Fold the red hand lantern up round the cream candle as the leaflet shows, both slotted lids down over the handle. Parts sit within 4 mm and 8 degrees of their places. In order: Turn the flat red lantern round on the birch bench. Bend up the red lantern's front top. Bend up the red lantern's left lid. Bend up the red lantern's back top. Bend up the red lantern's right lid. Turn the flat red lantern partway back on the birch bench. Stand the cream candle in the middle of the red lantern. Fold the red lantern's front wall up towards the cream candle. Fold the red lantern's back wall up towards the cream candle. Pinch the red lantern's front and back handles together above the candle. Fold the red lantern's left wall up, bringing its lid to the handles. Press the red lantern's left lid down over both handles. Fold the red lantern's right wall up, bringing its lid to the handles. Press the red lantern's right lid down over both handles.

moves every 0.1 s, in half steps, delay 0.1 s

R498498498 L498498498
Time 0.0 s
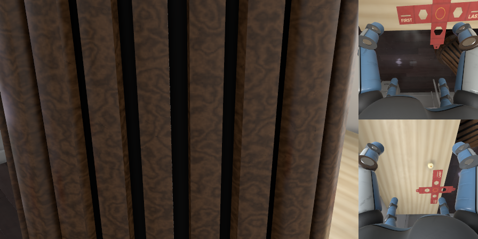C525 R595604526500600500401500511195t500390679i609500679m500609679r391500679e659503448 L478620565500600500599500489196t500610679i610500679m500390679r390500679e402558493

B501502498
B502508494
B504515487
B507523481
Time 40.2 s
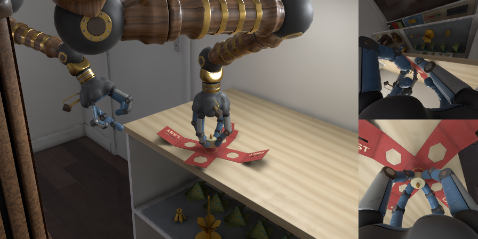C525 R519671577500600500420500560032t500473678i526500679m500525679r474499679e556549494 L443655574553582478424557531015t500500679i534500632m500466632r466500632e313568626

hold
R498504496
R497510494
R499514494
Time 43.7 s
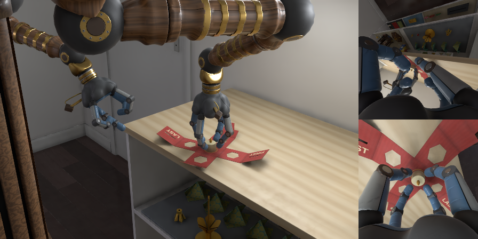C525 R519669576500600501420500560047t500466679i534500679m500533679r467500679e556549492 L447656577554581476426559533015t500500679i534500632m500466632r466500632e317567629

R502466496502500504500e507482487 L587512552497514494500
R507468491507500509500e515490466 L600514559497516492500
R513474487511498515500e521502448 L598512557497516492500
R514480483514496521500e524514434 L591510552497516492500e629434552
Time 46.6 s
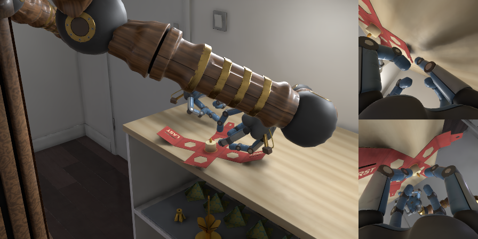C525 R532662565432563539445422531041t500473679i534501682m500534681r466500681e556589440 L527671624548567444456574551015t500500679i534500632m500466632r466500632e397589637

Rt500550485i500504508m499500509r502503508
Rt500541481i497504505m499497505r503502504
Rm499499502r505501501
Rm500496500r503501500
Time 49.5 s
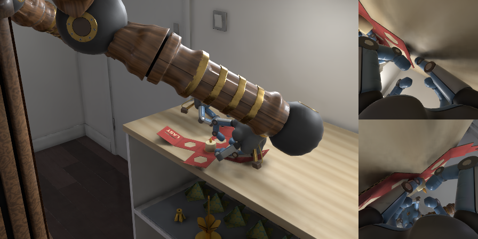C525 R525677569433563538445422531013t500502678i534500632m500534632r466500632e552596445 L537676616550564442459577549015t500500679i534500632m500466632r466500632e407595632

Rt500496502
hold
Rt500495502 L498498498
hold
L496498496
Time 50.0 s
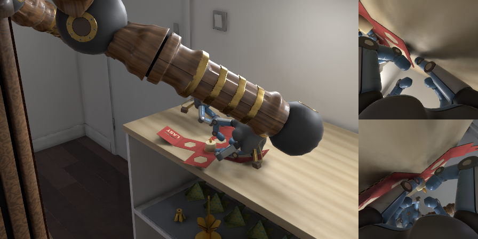C525 R525677569433563538445422531013t500501678i534500632m500534632r466500632e552596445 L537676616550564442459577549015t500500679i534500632m500466632r466500632e407595632

L493496489e502496502
Rt500497502 L488492483
L488482483
Rt500496502 L488474483498500498500
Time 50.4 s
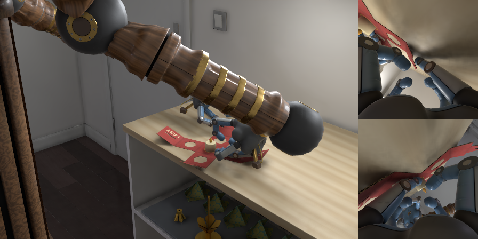C525 R525677569433563538445422531013t500501678i534500632m500534632r466500632e552596445 L536675614550564442459577549015t500500679i534500632m500466632r466500632e403593633

Rt500495503 L488468483496500496500
L488464481496500496500
L486460477496500496500e483490510
Rt500495503 L483460473496500496500
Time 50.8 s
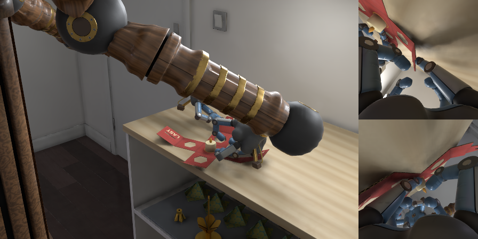C525 R525677569433563538445422531013t500501678i534500632m500534632r466500632e552596445 L534668610552562441460579547015t500500679i534500632m500466632r466500632e398592636

L481460470496502496500
Rt500494503 L479460466496502496500
L476464460e477490508
L476468456t500500499e479486510
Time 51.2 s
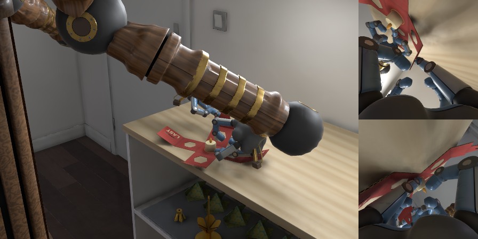C525 R525677569432563538445422531013t500501679i534500632m500534632r466500632e552596445 L529659603553559439462581545015t500500679i534500632m500466632r466500632e390589638

Rt500493503 L474474454498500500500e479488508
Rt500494503 L473480452
L476484456t500500499
Rt500494503 L478490460t500499499
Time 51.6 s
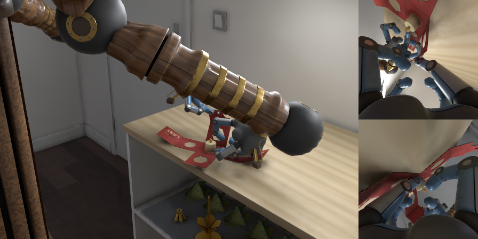C525 R525677569432563538445422531014t500500679i534500632m500534632r466500632e552596445 L524654593553559439462581545015t500500678i534500632m500466632r466500632e385587640

L481494466t500501501e492496503
L485496473t500502502
Rt500493503 L491498487
Lt500499500
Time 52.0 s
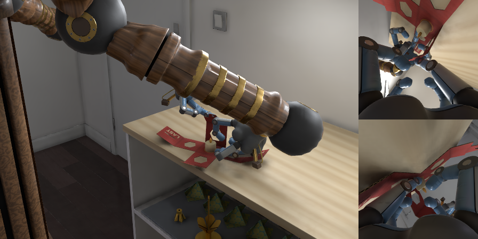C525 R525677569432563538445422531014t500500678i534500632m500534632r466500632e552596445 L520653587553558439462581544015t500500678i534500632m500466632r466500632e382585641

Lt500499500
L500498498
Rt500494503
Rt500495503 Lt500501500
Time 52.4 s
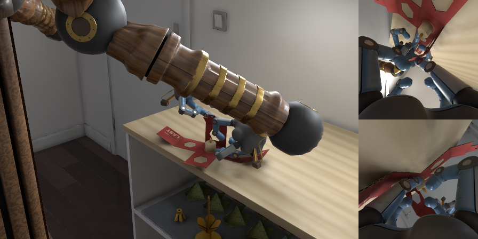C525 R525677569433563538445422531014t500500678i534500632m500534632r466500632e552596445 L520653587553558438462581544014t500499679i534500632m500466632r466500632e382586641

L500500498
hold
Rt500494503
hold
Rt500493504
hold
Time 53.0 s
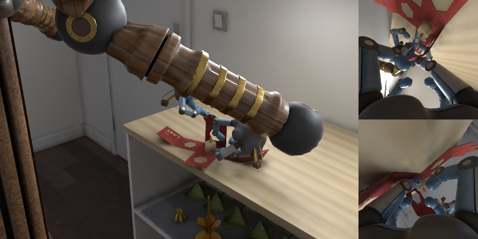C525 R525677569433563538445422531014t500500678i534500632m500534632r466500632e552596445 L520653587553558438462581544015t500500678i534500632m500466632r466500632e382586641

L505498506
L512500519t500500501
Rt500492504 L517502533
Rt500491504 L522504540e528506495
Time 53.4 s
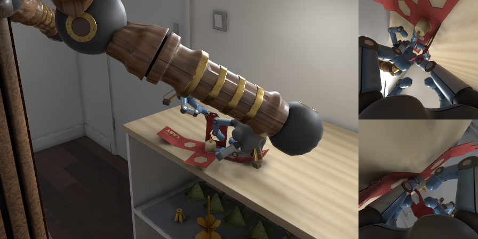C525 R525677569432563538445422531014t500500679i534500632m500534632r466500632e552596445 L523654591553558438462581544015t500500679i534500632m500466632r466500632e384587640

L526508546e532506495
R498500498 L527514548e535512491
R498496498t500492503 L527520548t500501500e537518487
R498490498t500493503 L523526548e539518486
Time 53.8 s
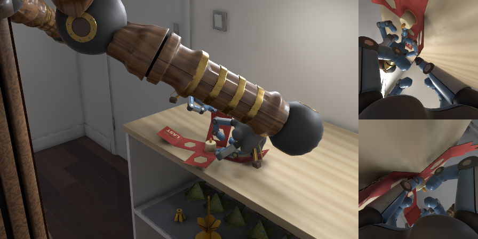C525 R525676569432563538445422531016t500498679i534500632m500534632r466500632e552596445 L529657602553558438462581544015t500500679i534500632m500466632r466500632e391589638

R500482498 L506524546t500500499e523512492
R506472495t500494503 L480516546504498502500
R515464487t500503499 L453510532
R526460474500502500500t500507497e513476485 L430508508504500502500
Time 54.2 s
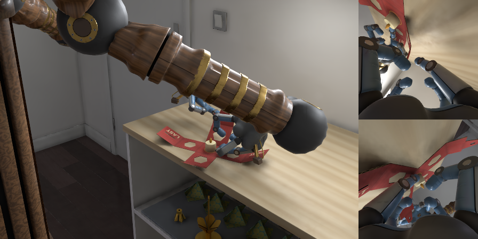C525 R527671568433563538445423531022t500492682i534500632m500534632r466500632e554593443 L526662612553559439461580545015t500500678i534500632m500466632r466500632e389591638

R516470452498510500500 L428512479504490504500
R491484426498524498500t500504498 L437518452502478504500e420492505
R472494418500530498500 L452518434502472502500
R469496425500528498500e478494394 L466514435502470502500
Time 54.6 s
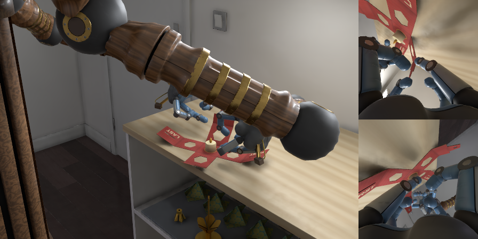C525 R527667554440565548449424540015t500500679i534500632m500534632r466500632e553590422 L513665603559562449454579541015t500500678i534500632m500466632r466500632e371588639

R470498434498524498500e480486411 L474514440500472502500
R470502440498520500500e479488424 L483518447500478502500
R467508445498514500500e480490438 L496518454500484500500
R465510447498510500500e481490448 L502518456500490500500e524498502
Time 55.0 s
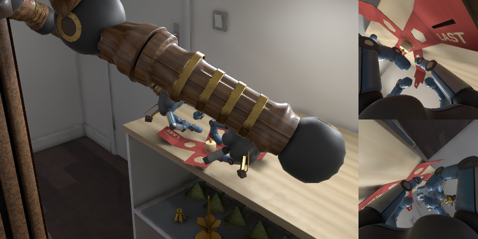C525 R520668541449566556456425549015t500500679i534500632m500534632r466500632e548587403 L509669592567562460447578533015t500500678i534500632m500466632r466500632e372578644

R461514445498506498500e479492452 L508522459500494500500e506546483
R453518444e480498458 L515526466e508560477
R449524467500500500500e482512478 L512524479e515540485
R452530498502498504500e486528505 L505522491e515518493
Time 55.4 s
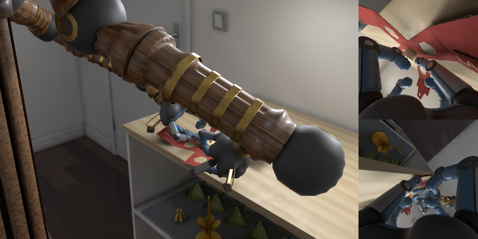C525 R511672531452566557457425550015t500500679i534500632m500534632r466500632e543586394 L512675585568562462446578531015t500500678i534500632m500466632r466500632e373588640

R457526518502498504500 L502516500e512506497
R462516526502500502500 L500510500e508504499
R466506523 Lt500499500e506502499
R472500519
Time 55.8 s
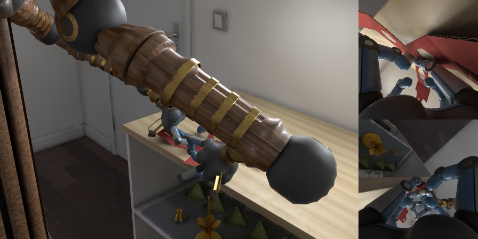C525 R502676536450564558458423549015t500500679i534500632m500534632r466500632e543591398 L513677585568562462446578531013t500498677i534500632m500466632r466500632e374589639

R485498511 Lt500502501
R494498505 Lt500503502
R498498500
hold
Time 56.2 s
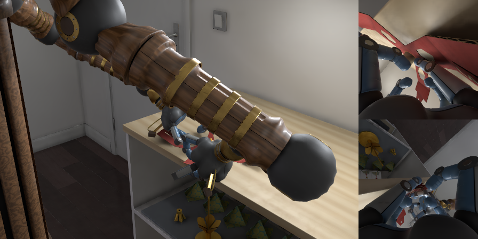C525 R501676537450564558458424549015t500500679i534500632m500534632r466500632e543592400 L513677585568562462446578531013t500498678i534500632m500466632r466500632e374589639

Lt500504502
R502498504
R509496509
R513488513 Lt500505502
R513480515500498502500
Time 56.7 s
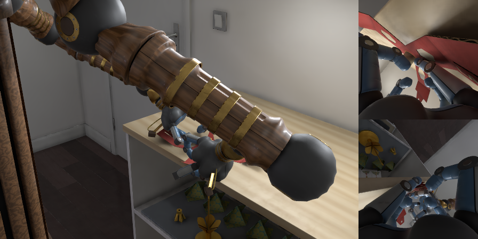C525 R502675539450564558458423549015t500500679i534500632m500534632r466500632e544592401 L513677585568562462446578531013t500498678i534500632m500466632r466500632e374589639

R509472515502498502500 Lt500505503
R507466515504500502500
R510462517504500504500 Lt500505503
R512460521504500504500e507496511 Lt500506503
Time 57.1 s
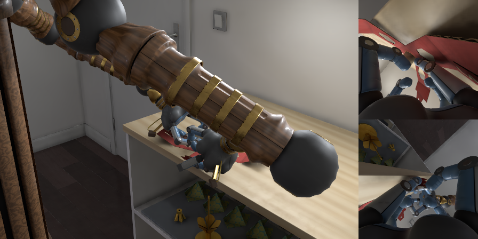C525 R505669542449563559459422547015t500500679i534500632m500534632r466500632e545591402 L513677585568562462446578531014t500499678i534500632m500466632r466500632e374589639

R513460527504500504500e510496517
R515462533504500504500e510500521
R520464538e513500527 Lt500506503
R520466540502500502500e515498535
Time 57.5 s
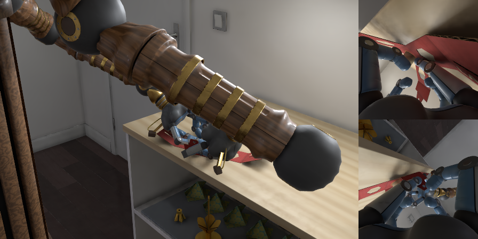C525 R508660549447560560461420545015t500500679i534500632m500534632r466500632e548590407 L513677585568562462446578531014t500499678i534500632m500466632r466500632e374589639

R522472542e518496539 Lt500507503
R522476544
R522482544
R522488540
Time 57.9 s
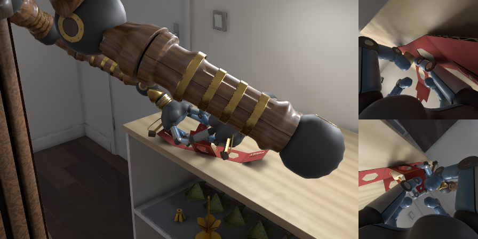C525 R514655559447559561462419545014t500500678i534500632m500534632r466500632e551589415 L513677585568562462446578531014t500499678i534500632m500466632r466500632e374589639

R517494535
R513496529
R508498517e506498520
Rt500499501 Lt500507504
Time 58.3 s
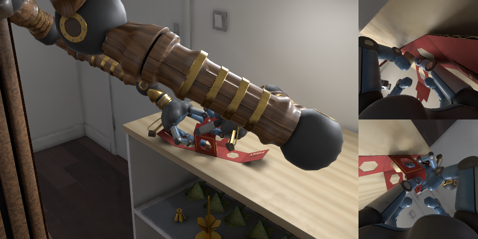C525 R518653566446559561462419545014t500501678i534500632m500534632r466500632e553589421 L513677585568562462446578531014t500499678i534500632m500466632r466500632e374589639

hold
hold
R498498498t500498501
Lt500508504
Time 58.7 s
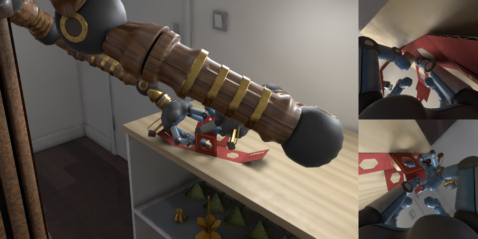C525 R518653566447559561462419544014t500500679i534500632m500534632r466500632e553589421 L513677585568562462446578531014t500500679i534500632m500466632r466500632e374589639

Rt500497501
R493500491
R484500477t500499500 L498502498500500502500
R475500466t500501499
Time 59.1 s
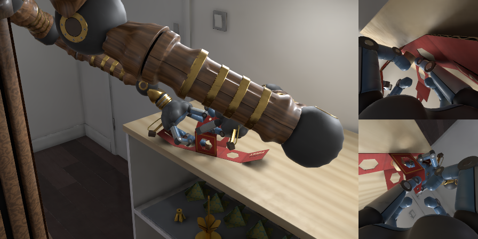C525 R517654565447559561462419545016t500498680i534500632m500534632r466500632e552589419 L513677585568562462446578531014t500500679i534500632m500466632r466500632e374589639

R470502459e491496465
R470510453e488498461
R471516448t500501500e484504459 L498500498
R471522450500500500500e480510460 L498496498
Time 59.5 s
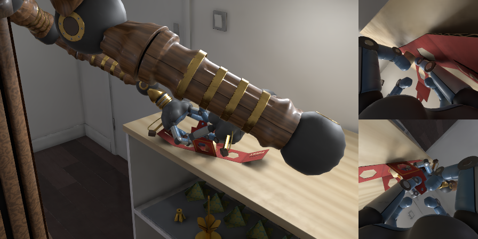C525 R511655555447559561462419544015t500499679i534500632m500534632r466500632e549588410 L513677585568563462446578531015t500500679i534500632m500466632r466500632e374589639

R475526452e481510464 L498490498
R492524453 L496482500
R518516452498500498500 L492472503
R545510466496500498500 L479460510t500498499
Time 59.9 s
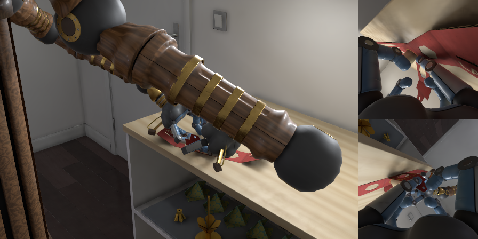C525 R508660545448559562462419545014t500500679i534500632m500534632r466500632e545590400 L512674585568563462445578531022t500507682i534500632m500466632r466500632e372587640

R563508486496498498500 L463454517t500494497
R563510512496498496500e515498529 L451446519498500496500t500494497
R553514531e522498546 L447436515495500492500t500496498
R540516544 L445428511493500489500
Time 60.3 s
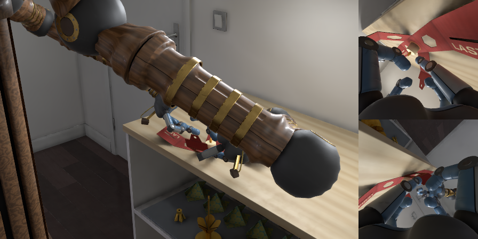C525 R521663544448561560460421546014t500500679i534500632m500534632r466500632e546589404 L504663589569561462447579530016t500501679i534500632m500466632r466500632e361577643

R529518550 L446426505491502485500
R525518550 L462446500493502487500
R523520550498502496500e516508561 L482472496
R522520544e515504557 L495490494
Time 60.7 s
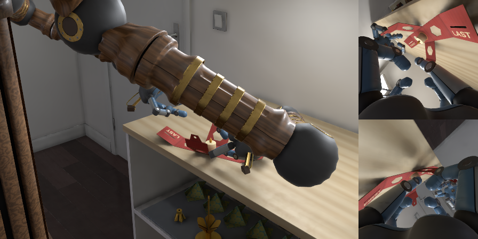C525 R528667554448562559460421547014t500500679i534500632m500534632r466500632e549593416 L495650591574553459454585526015t500500679i534500632m500466632r466500632e349572642

R519516536e510506545
R510508521
hold
L498496496
